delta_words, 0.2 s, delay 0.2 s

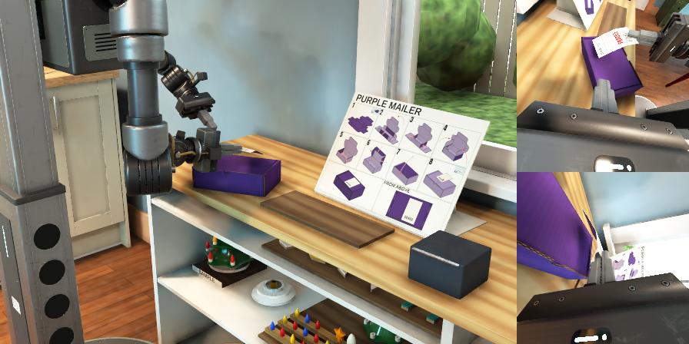R -66 506 1586, 79 17 58, 14 -99 10, 0. L -144 491 1761, 56 57 -60, -73 0 -68, 0. Base. Camera 634, 0 34 94, 100 1 0

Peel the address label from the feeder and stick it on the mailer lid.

R left 12 down 2 away 14 tipaway 0 close 1 L right 1 up 1 open 1 B500500500
